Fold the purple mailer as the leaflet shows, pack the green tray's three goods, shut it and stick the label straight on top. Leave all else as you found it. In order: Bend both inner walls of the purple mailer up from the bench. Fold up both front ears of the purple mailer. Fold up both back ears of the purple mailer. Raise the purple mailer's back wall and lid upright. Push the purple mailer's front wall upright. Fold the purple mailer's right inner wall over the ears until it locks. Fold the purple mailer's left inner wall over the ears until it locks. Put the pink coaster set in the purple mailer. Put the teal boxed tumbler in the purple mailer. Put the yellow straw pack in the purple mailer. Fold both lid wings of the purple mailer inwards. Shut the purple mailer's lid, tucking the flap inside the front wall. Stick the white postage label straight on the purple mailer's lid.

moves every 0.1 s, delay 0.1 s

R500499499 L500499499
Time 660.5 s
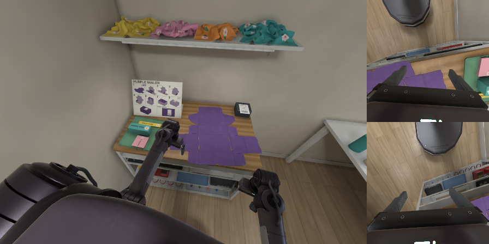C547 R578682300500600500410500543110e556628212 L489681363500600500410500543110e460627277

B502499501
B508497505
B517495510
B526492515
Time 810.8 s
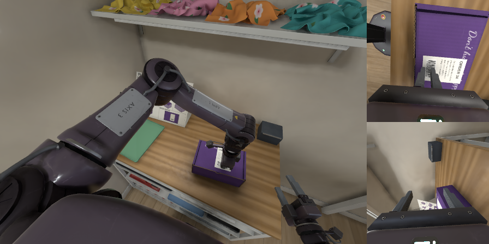C547 R602641303504517598494598483080e626571197 L550652328500600501530499595013e486544330

L472466511499500500533
L465470515
L463473516500500500540
L463474516500500500540e465480503
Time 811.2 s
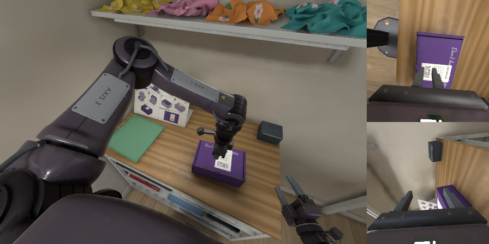C547 R602640302504517598495598483080e627571197 L539640333500600500530500595027e475536334

L464474516500500500540e465480500
L463474516500500500532
L464476514
L478485509
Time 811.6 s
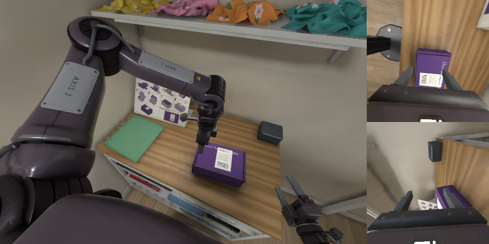C547 R602640302504517598494598483080e627571197 L523628340500600500530500595080e457528334

L492495503
L499500500500500501500
hold
hold
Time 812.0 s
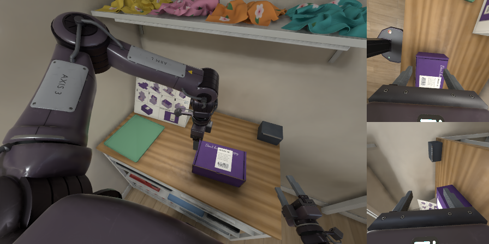C547 R602640302504517598494598483080e627571197 L520626342500600500530500595080e452526333

hold
hold
hold
hold
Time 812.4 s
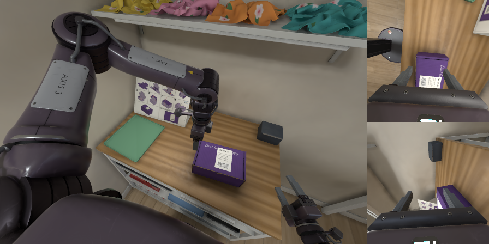C547 R602640302504517598494598483080e627571197 L520626342500600500530500595080e452526334

hold
hold
hold
hold
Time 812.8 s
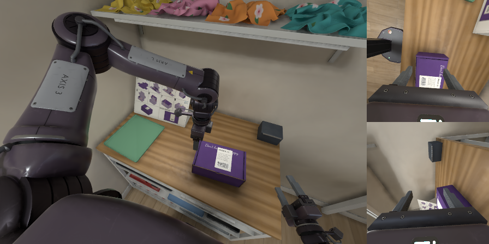C547 R602640302504517598494598483080e627571197 L520626342500600500530500595080e452526334

hold
hold
hold
hold
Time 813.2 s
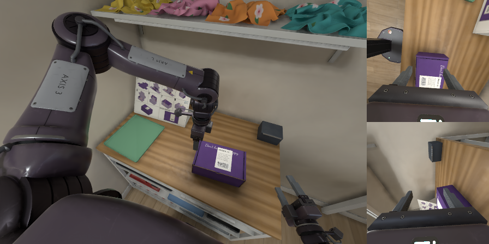C547 R602640302504517598494598483080e627571197 L520626342500600500530500595080e452526334

done
